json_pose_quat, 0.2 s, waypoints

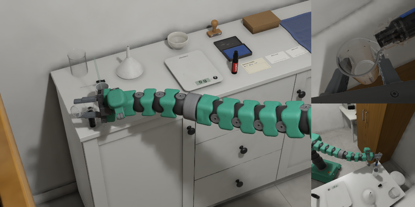R 1005 27 120, 90 44 -5, -15 22 -96, 45. Camera 227 1124 1339, 30 -67 -68, -93 -38 -3
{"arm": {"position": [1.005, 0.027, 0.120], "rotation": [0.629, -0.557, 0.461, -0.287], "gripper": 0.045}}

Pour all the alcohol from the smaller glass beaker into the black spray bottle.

{"arm": {"position": [1.004, 0.025, 0.123], "rotation": [0.649, -0.535, 0.464, -0.277], "gripper": 0.030}}
